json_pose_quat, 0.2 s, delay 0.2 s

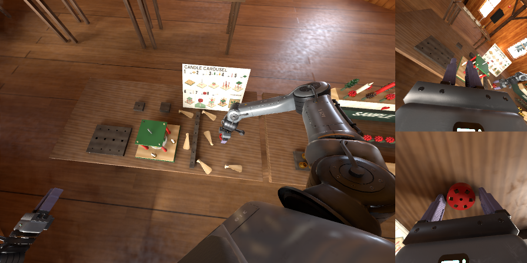R 349 -352 15, -1 0 -100, -73 68 1, 80. L 495 443 309, 73 -61 -31, -44 -76 47, 24. Base. Head -35 69. Camera 206 -32 873, 30 -21 -93, -57 -82 0
{"right": {"position": [0.349, -0.352, 0.015], "rotation": [0.002, 0.400, -0.916, -0.003], "gripper": 0.080}, "left": {"position": [0.495, 0.443, 0.309], "rotation": [0.336, 0.806, -0.070, 0.482], "gripper": 0.024}, "base": [0.000, 0.000, 0.000], "head": [-0.611, 1.200]}

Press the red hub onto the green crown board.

{"right": {"position": [0.349, -0.353, 0.015], "rotation": [0.000, 0.400, -0.916, 0.000], "gripper": 0.040}}
